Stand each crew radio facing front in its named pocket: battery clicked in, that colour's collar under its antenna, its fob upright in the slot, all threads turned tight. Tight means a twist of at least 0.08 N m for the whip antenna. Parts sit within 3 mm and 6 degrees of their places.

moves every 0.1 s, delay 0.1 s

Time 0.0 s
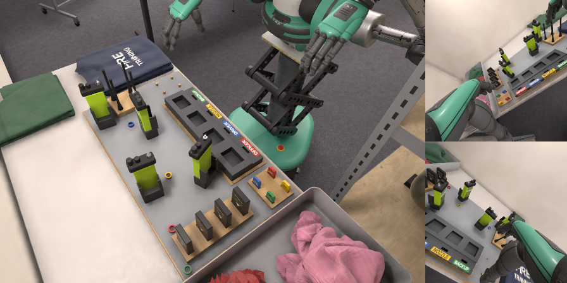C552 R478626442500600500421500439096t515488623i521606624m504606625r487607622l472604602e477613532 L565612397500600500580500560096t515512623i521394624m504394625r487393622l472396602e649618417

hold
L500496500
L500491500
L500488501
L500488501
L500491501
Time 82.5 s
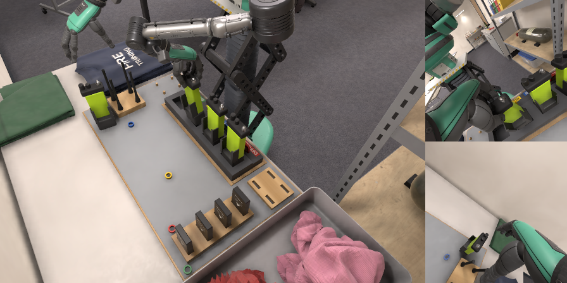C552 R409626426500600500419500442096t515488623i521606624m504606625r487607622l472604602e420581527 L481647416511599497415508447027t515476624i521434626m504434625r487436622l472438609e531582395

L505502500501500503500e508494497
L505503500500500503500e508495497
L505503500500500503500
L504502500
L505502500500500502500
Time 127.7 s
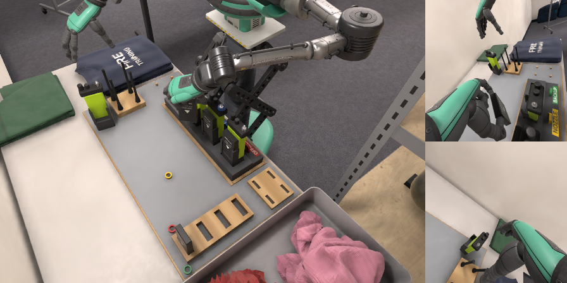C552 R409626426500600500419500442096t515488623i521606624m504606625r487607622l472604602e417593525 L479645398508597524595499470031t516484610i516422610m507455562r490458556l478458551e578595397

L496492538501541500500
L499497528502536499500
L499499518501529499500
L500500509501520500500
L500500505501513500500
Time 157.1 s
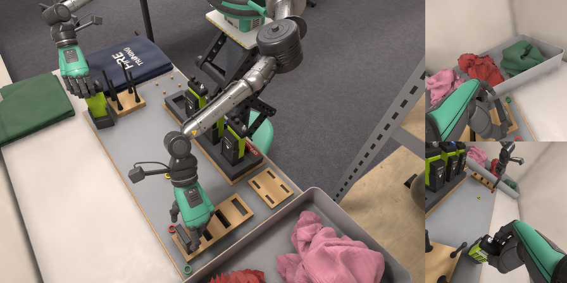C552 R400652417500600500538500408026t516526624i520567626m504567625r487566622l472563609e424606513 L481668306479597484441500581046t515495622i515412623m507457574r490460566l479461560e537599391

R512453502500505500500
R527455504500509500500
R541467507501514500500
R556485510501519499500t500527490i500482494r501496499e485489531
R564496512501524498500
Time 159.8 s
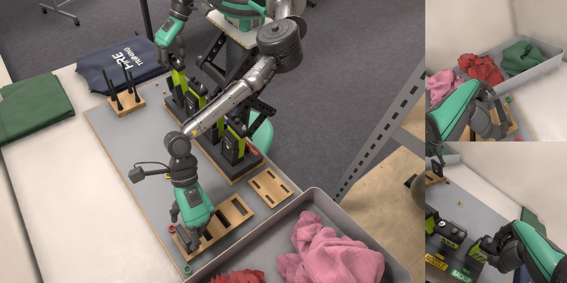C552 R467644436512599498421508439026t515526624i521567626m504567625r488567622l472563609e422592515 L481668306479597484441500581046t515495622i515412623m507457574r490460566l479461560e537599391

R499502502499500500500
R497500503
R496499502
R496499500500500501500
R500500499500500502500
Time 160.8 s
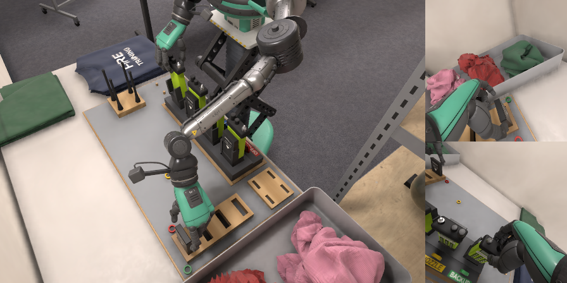C552 R467647436507600497421504439026t515526624i521567626m504567625r488567622l472563609e423593513 L481668306479597484441500581046t515495622i515412623m507457574r490460566l479461560e537599391

R505503500500500502500
R505503500501500503500
R504503500
R504503500500500502500
R504504500500500502500
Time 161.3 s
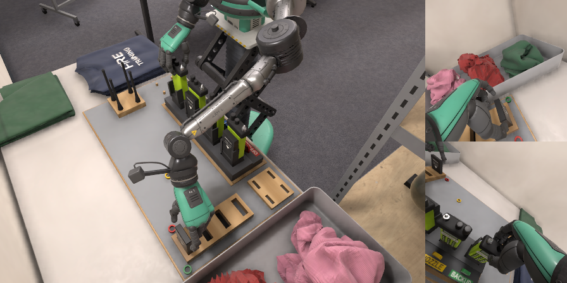C552 R469650436503600498421501439026t515526624i521567626m504567625r487567622l472563609e425593511 L481668306479597484441500581046t515495622i515412623m507457574r490460566l479461560e537599391

R504503500500500502500
R503503500
R502503500500500501500
R501502501
hold
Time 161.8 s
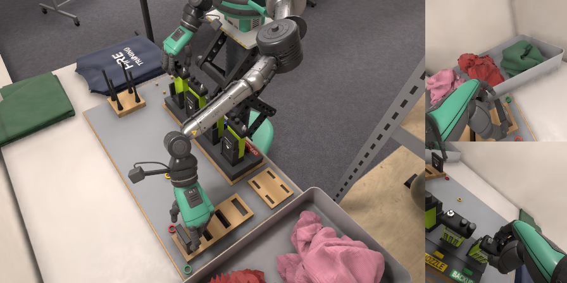C552 R471652436501600498421499439026t515525624i521566626m504567625r487567622l472563609e426594509 L481668306479597484441500581046t515495622i515412623m507457574r490460566l479461560e537599391

hold
R500500500
Rt499519495i500488497m501495499r500497499 L500500500
Rt500506499i500497499m500498499r500499500 L500503500
R500499501t500499500i500501500m500501500r500501500l500501500e500496500 L500508500500501500500t500499498i500503495
Rt500499500i500501500m500502500r500501500l500502500 L499513501t500496493i500505492e495502501
Rt500499500i500502500m500502500r500502500l500503500 L500515501t500495491i500504492
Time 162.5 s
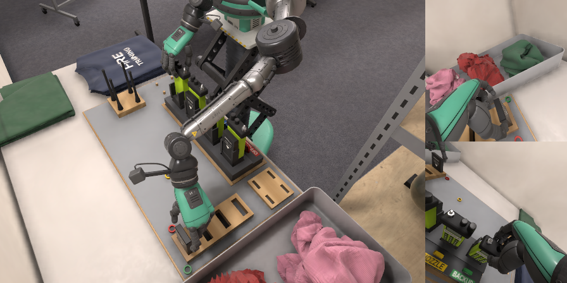C552 R470651436501600498421499439030t515523624i521568626m504568625r487568622l472564609e426593509 L481671306479597485442500582043t515494621i515415620m507457574r490460566l479461560e536600391

Rt500498500i500502500m500502500r500503500l500503500 L499511500500500500500t500495492i500504493
R500498500t500495500i500506500m500506500r500506500l500508500 L501508500t500495492i500504492
R500492500t500493500i500508500m500508500r500508500l500513500 L500504500t501494494i501504495
R501485500m500506500 L500502500t499500500i501504497
R501477500 Lt500494501i501507500m500500499l500500499
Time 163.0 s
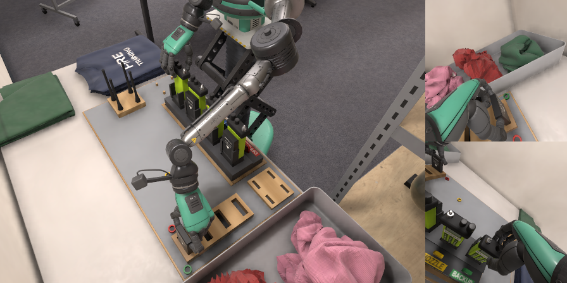C552 R470649436501600498421499439043t515518624i521576626m504576625r487576622l472576609e426592509 L481675306479597485442500582033t516486608i516420608m507457574r490460566l479461560e534602392

R499472501t500499500 Lt500483499i502517497m500500497r500500497l500500497
R493470505500499500500l500501500 Lt503471492i504525491l501500497
R487471510500497500500 Lt503470491i505526489m500500497r500500497
R477471518501494500500e484485530 Lm500500497r500500497l501499498
R470473525502492500500 L500498500m500500497l501499498
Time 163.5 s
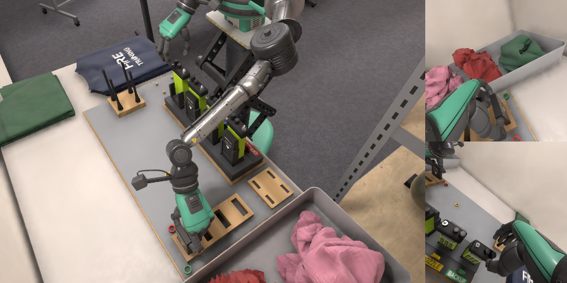C552 R467635439501600498423499437047t515516624i521578626m504577625r487577622l472580609e422586516 L481675306479597485442500582030t516484610i517422609m507457571r490460562l479461557e534602392

R463480534501493501500 L500492500m500500497r500500497l500500498
R460489541501495501500 L500484500500501500500m500500497r500500497l500500498
R461496543501497500500 L500477503500503500500
R464498541e490503560 L499474508500507500500m500500497r500499498l500499498
R470500534500499500500 L497475520500516501500
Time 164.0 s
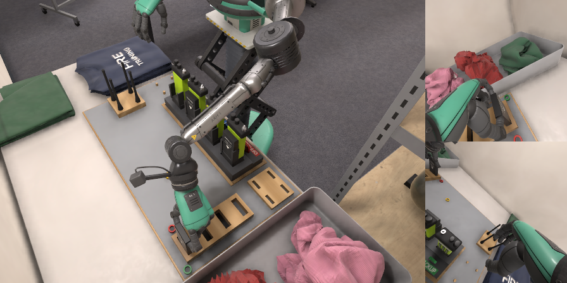C552 R447628457500600499429500429047t515516624i521578626m504577625r487577622l472580609e412586546 L481670307479597486444500583030t516484610i518422609m507457566r490460559l479460553e539598391

R477501526 L496479532500525501500
R486503517501499500500 L495482545499533501500t504472491i502527488m500499498r500499499l500499498
R492503509 L492481554499539500500
R496502504 L491480559500542500500
L490480561500543500500t504472491r499499499
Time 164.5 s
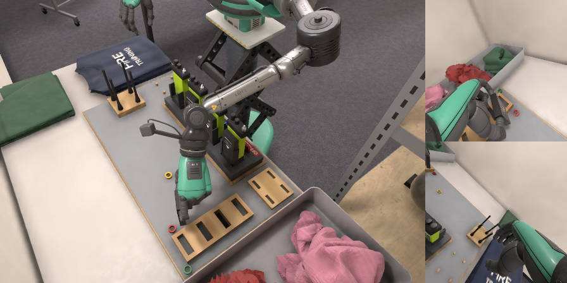C552 R438629467500600500430500428047t515516624i521578626m504577625r487577622l472580609e412588559 L477660328475597498493501600031t516484610i516422609m507456563r490458557l478458551e565594392

L490481563500543500500
L490482564501543500500
L489482563501544501500
L489484563501544501500
L489485564501543500500
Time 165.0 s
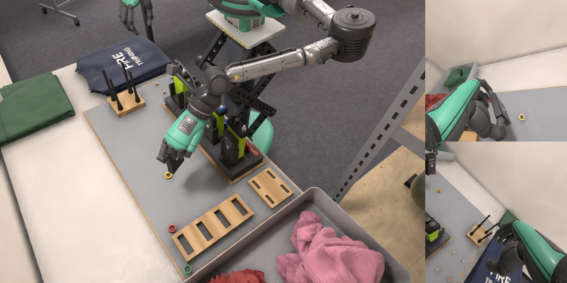C552 R438629467500600500430500429047t515516624i521578626m504577625r487577622l472580609e412588559 L471651361480597516564500577031t517484610i516422609m507455563r490458556l478458551e579595397

L489487565501543500500
L490488566501544500500e492495496
L490489566501544501500e485493493
L491490566501543501500e479492492
L493493565501543500500e473492491
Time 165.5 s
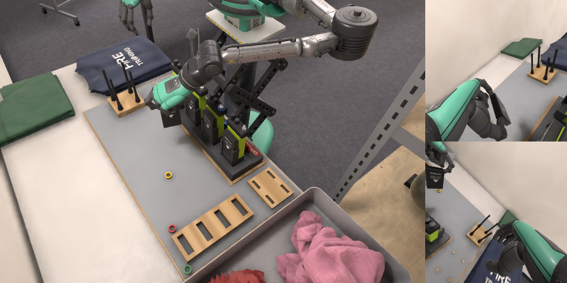C552 R438629467500600500430500429047t515516624i521578626m504577625r487577622l472580609e412588559 L466645394497597525599500511031t517484610i516422609m507455563r490458556l478458551e574593395

L494493563501543500500e467491491
L495495560501542500500e462490491
L496497552501539500500
L498499542501536500500
L499500531501530500500
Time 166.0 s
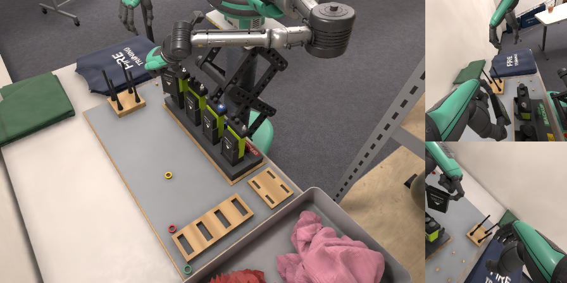C552 R438630467500600500430500429047t515516624i521578626m504577625r487577622l472580609e411588559 L464642423514597520582500443031t517484610i516422609m507455563r490458556l478458551e556589391

L500502521501524500500
L500502511501517500500
L500501506501511500500
hold
hold
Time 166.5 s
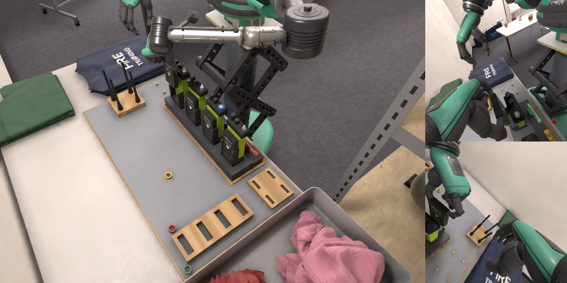C552 R438629467500600500430500429047t515516624i521578626m504577625r487577622l472580609e411588559 L464643431521597515558500419031t517484610i516422609m507455563r490458556l478458551e547589390

hold
hold
Lt501472491r500499500
hold
hold
L502503500500501499500
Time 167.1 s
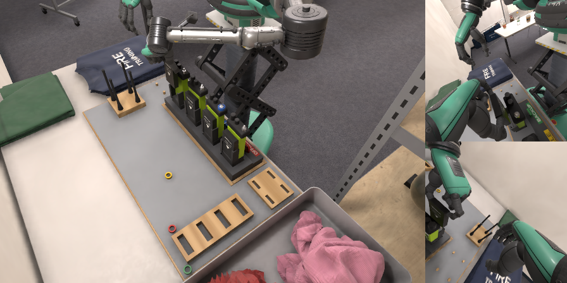C552 R438629467500600500430500429047t515516624i521578626m504577625r487577622l472580609e411588559 L464643431521597516558501419031t516484610i516422609m507455563r490457556l478458551e547589390

L504506501501501497500
L505508501501501497500
L504509501501501498500
L502509501
L501509500
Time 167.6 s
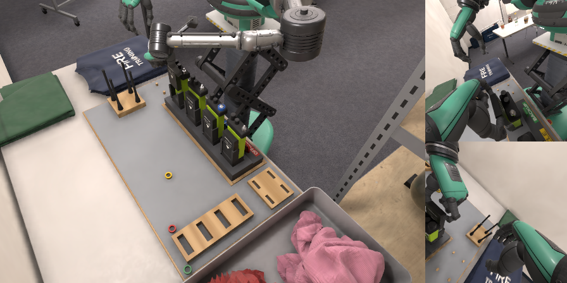C552 R438629467500600500430500429047t515516624i521578626m504577625r487577622l472580609e411588559 L466648431525596517557500418031t516484610i516422609m507455563r490457556l478458551e547591390

L500508500
L500507500499500500500
hold
hold
hold
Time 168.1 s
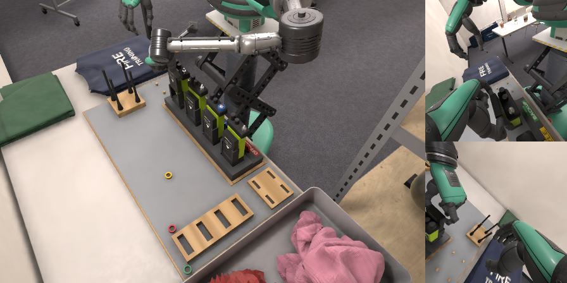C552 R438629467500600500430500429047t515516624i521578626m504577625r487577622l472580609e411588559 L466650431525596516557499418031t516484610i516422609m507455563r490457556l478458551e546592390

L501504500
L501510500e500500500
L501517500499500501500e500502500
L500520500499500502500e499504500
L501520501
L501517500
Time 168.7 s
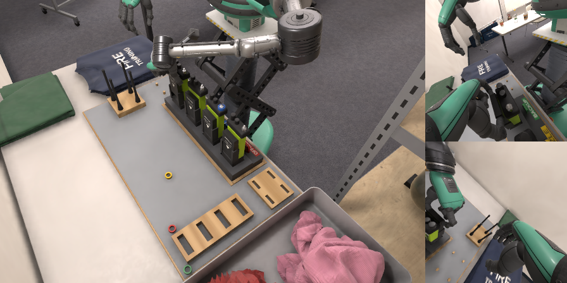C552 R438629467500600500430500429047t515516624i521578626m504577625r487577622l472580609e412588559 L466658431523596515557499418031t516484610i516422609m507455563r490457556l478458551e546593390

L500516500
L501519500
L501517500
L501514499
L501512499
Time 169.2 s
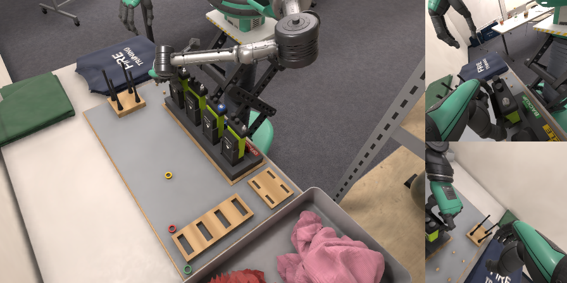C552 R438629467500600500430500429047t515516624i521578626m504577625r487577622l472580609e412588559 L465663431522596515557500418031t517485609i516423608m507455563r490457556l478458551e545595390

hold
Li504525491
hold
Lt500478496i502520494
L502505500t499493500i500508499
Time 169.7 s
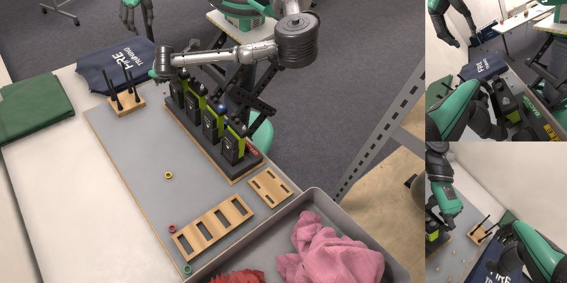C552 R438629468500600500430500429047t515516624i521578626m504577625r487577622l472580609e412588559 L465663431522596515557500418031t518485608i518423608m507455563r490457556l478458551e545596390

L501499500500500500500t499501501i499500500
L500499500t499502502i500499500
Lt500502504i500499501
L501500500t499502504i499498502
L501498500t499504507i499494509m500500502r500501501l500501501
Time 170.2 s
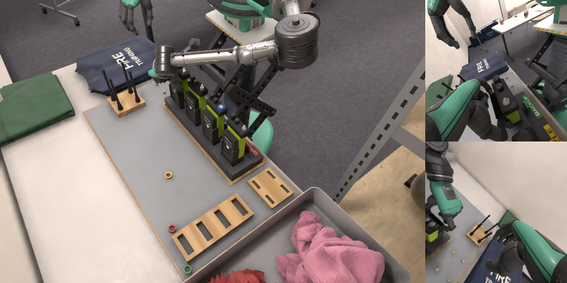C552 R438629467500600500430500429047t515516624i521578626m504577625r487577622l472580609e411588559 L465663431522596515557500418036t517488611i517420609m507455563r490457556l478458551e546596390

L500492500t499507511i499490515m500501506r500500503l501503503
L500486500t499502506i500500505m499501511r500503510l501502509
L499481498t500491494i501513489l501501508
L498481494500499500500t500486485i501512486m500500505e503491500
L493489481499495501500i500503495e504494500
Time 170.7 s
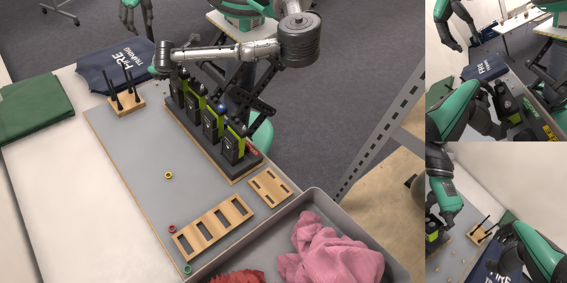C552 R438629467500600500430500429047t515516624i521578626m504577625r487577622l472580609e411588559 L465657431522596515557500418032t517487617i516424612m506457573r490460566l479461559e547593390

L489499467498491502500t500494493i499491507e504498500
L486507453497487503500t500499501i502510497m500500499r500499499l500500499e505501500
L485512444497483504500t500501500i501500496m500500501r500499500l500501500
L488517440496480504500t500499499i501504494m500500501
L494521440495478504500i499499499
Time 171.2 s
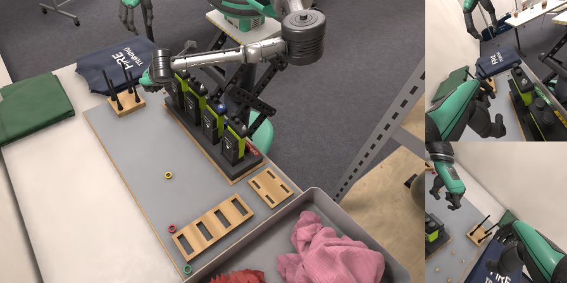C552 R438629467500600500430500429047t515516624i521578626m504577625r487577622l472580609e412588559 L459659409514598515573500432024t516480608i517426608m506457574r490459566l478461559e550594390

L502528443494477504500t500495498i501509497m500500499r500500499l501499499
L507534445493476504500t501488496i503516494m500500497r500500497l501499498
L509538448493478504500t500498500i500502500m500500499r500501500l500499500e513506501
L507540450493480503500t500504502i499494503m500500501l500500501
L505539453494482502500t500507502
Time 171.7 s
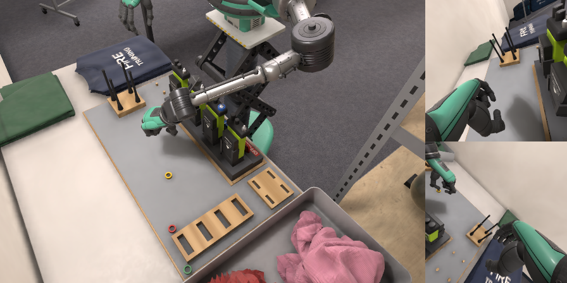C552 R438629467500600500430500429047t515516624i521578626m504577625r487577622l472580609e412588559 L461675381503600508594500466012t517472605i518435605m506457573r490460565l479461559e555599390

L503537458495485501500
L502531466496487501500
L501525475496490501500
L501517484497493501500
L500510492498495501500
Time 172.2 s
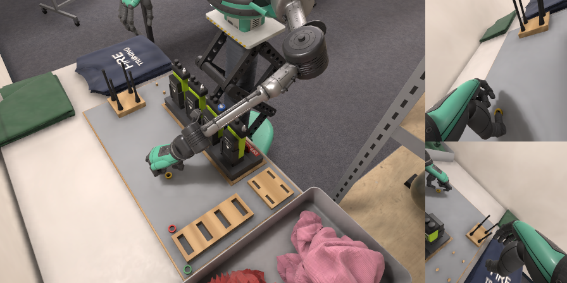C552 R438629467500600500430500429047t515516624i521578626m504577625r487577622l472580609e412588559 L463691362501600501599500488020t517478606i517429608m506457574r490460566l479461559e552605391

L500504497
L500501500499499500500
L500500500
hold
hold
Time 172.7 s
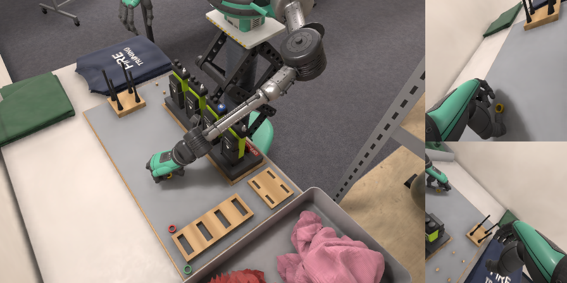C552 R438629467500600500430500429047t515516624i521578626m504577625r487577622l472580609e412588559 L463693360500600500600500492020t517478606i517429608m506457574r490460566l479461559e552605391

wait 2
L501505499
L501510498t500497500i500503500
L501512498t500495500i500505500
L500510500501500500500i500505500
L500506500i500505500
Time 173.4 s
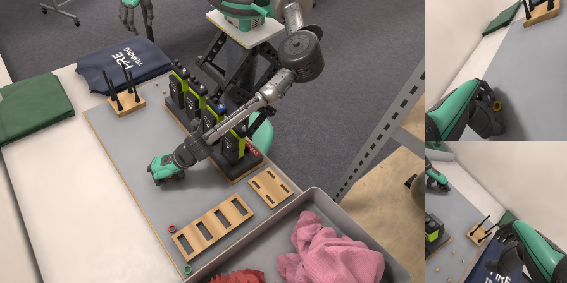C552 R438629467500600500430500429047t515516624i521578626m504577625r487577622l472580609e412588559 L463697360500600500600500492015t517474606i517432608m506457574r490460566l479461559e550607391

L501504501t500498500i500505500
hold
Lt501497500i501505500
L501504500t501496501
Li501504501
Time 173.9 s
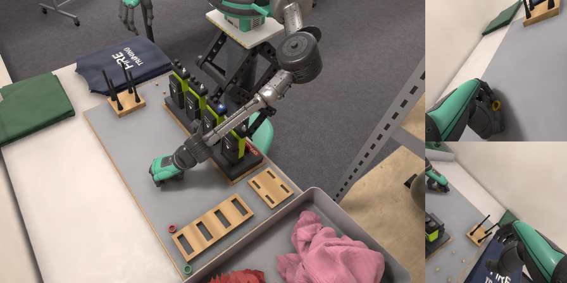C552 R438629467500600500430500429047t515516624i521578626m504577625r487577622l472580609e412588559 L463697360500600500600500492011t517473606i518438607m506457574r490460566l479461559e550608391

Lt500499500i500501500
L501503501t500497498i500503498m500500498r500499498l500500499
L501498501t500494497i500505497m500500497r500500497l501500497
L500489501i501505498m500500497r500500497
R500499500 L501473503t501496499m500500497r500500497l501499497e510482498
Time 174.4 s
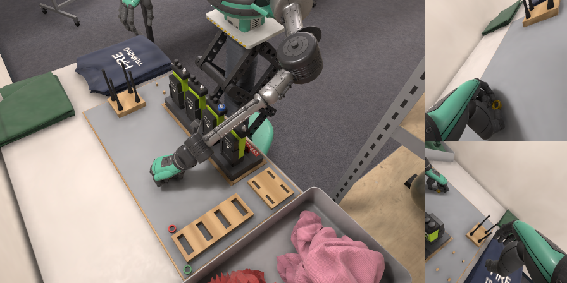C552 R438630467500600500430500429047t515516624i521578626m504577625r487577622l472580609e412588559 L463695360500600501600500492008t517470606i518438607m506457571r490460563l479461557e551607391

L503460507t500499500i500504499m500500497r500500497
L508450516i500504499m500500497r500500497l500500498
L512446525t500498499m500500497r500499497l500500498
L515444530i501505498m500500497l500500498
L515443530t500497498i501506497m500500497r500499498l500499498
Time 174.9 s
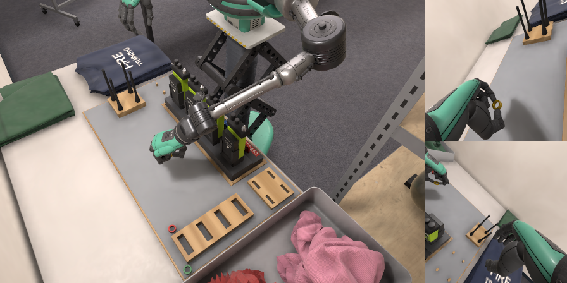C552 R438629467500600500430500429047t515516624i521578626m504577625r487577622l472580609e412588559 L467671369500600500600501492008t518470607i518438608m506457567r490459559l479460554e566596392

L517445532500500499500t500496498r500499498l500499498
L519449535i502507497m500499498
L523457541i501507497m500499498r500499498l500499499
L527466546l500499499
L529478549m500499499r499499499
